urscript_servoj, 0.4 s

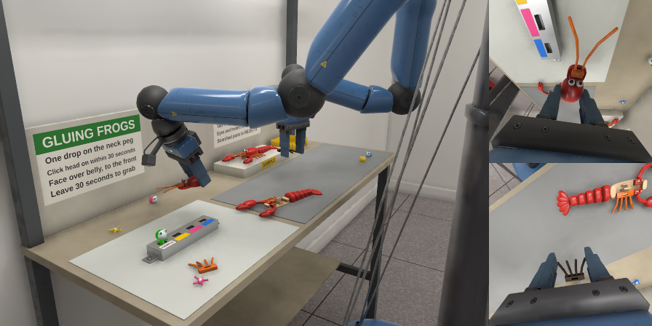R joints -15 -6 114 0 -108 48, 382 -133 107, 0 1 -100, 55 84 1, 53. L joints 7 28 65 23 -109 -124, 541 190 109, -24 -40 -88, 85 -52 0, 37. Torso joints 772. Base. Camera 113 1032 428, 33 -90 -29, -94 -34 -1
servoj([-0.2630, -0.1066, 1.9865, 0.0048, -1.8765, 0.8411]) # right
rq_move(112) # right
servoj([0.1242, 0.4818, 1.1328, 0.4011, -1.9079, -2.1668]) # left
rq_move(156) # left
set_torso([0.772])
set_base([0.000, 0.000, 0.0000])

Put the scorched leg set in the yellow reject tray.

servoj([0.0388, -0.0687, 1.9448, -0.0025, -1.8764, 0.5459]) # right
rq_move(117) # right
servoj([0.1240, 0.4825, 1.1318, 0.4005, -1.9077, -2.1668]) # left
rq_move(183) # left
set_base([0.000, 0.000, -0.0001])
